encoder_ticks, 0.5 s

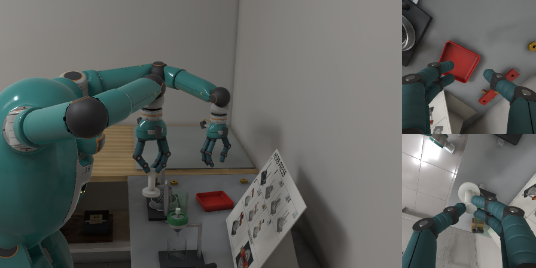R joints 111 74 -76 123 112 -90 38, 370 -180 1068, 1 0 -100, 82 57 0, 9, tips 0 -13 145, 12 12 146, -12 15 146. L joints 99 54 -82 78 -82 84 89, 560 203 951, 0 1 -100, 71 71 0, 45, tips 0 31 146, 12 -30 146, -12 -30 146. Torso joints 467. Base. Camera 528 -1605 1655, -1 95 -32, 100 3 5
3316,2895,1187,3445,3317,1027,2481,9,0,-13,145,12,12,146,-12,15,146,3171,2667,1115,2939,1116,3007,3063,45,0,31,146,12,-30,146,-12,-30,146,467,0,0,2048

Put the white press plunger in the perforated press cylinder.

3370,2649,1177,3329,3305,1047,2611,0,0,-4,141,12,8,144,-12,4,142,3169,2665,1114,2937,1116,3006,3062,44,0,31,145,12,-31,146,-12,-30,146,467,0,0,2048
